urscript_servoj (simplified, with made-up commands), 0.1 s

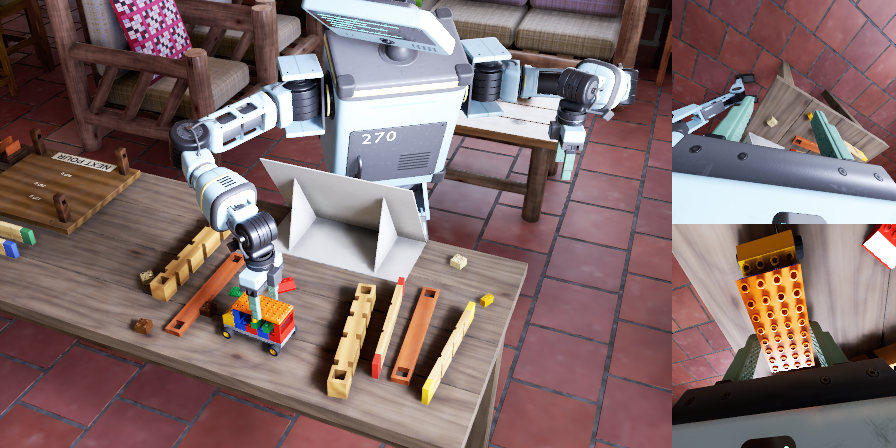R joints 112 63 -103 94 89 -76 -22, 501 -408 107, 1 1 -100, -79 61 0, 63. L joints 112 71 -66 123 103 -109 129, 380 340 313, 1 -1 -100, 97 -26 1, 75. Torso joints 443. Base. Camera 1785 -447 1244, -80 13 -58, 18 98 -2
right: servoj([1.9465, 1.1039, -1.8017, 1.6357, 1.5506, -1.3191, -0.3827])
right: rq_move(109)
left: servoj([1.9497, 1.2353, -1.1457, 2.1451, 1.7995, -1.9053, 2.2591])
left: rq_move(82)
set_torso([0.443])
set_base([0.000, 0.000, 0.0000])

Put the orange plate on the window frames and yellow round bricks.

right: servoj([1.9265, 1.0994, -1.8055, 1.6268, 1.5420, -1.3015, -0.3859])
right: rq_move(132)
left: servoj([1.9503, 1.2306, -1.1464, 2.1422, 1.7986, -1.9067, 2.2609])
